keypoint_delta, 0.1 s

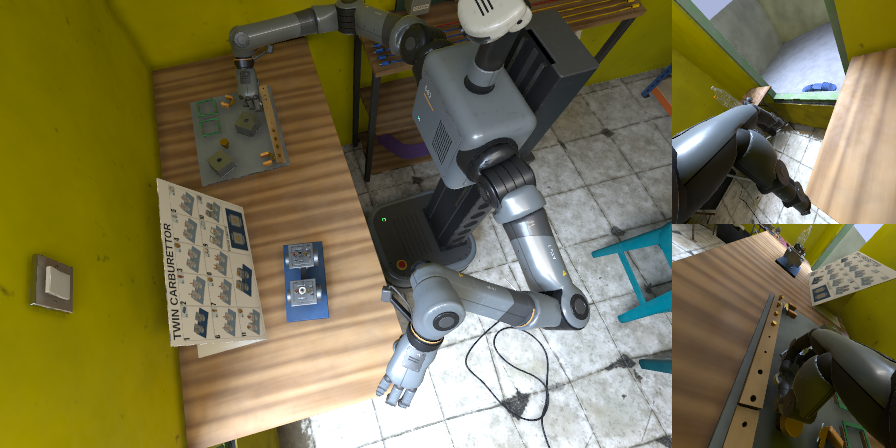R -311 1031 889, 0 100 0, 2 0 -100, 4, tips 17 30 107, 25 58 109, 6 44 67, -13 42 60. L 97 826 23, -1 100 0, 39 0 92, 96, tips 17 13 122, 29 -106 123, 6 -107 125, -18 -107 121. Base. Camera 1064, -3 92 39, 100 3 0

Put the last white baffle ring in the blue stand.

R509480473500499495499499504t501502499i500497499m500500500r500500500 L500500500 B500500500
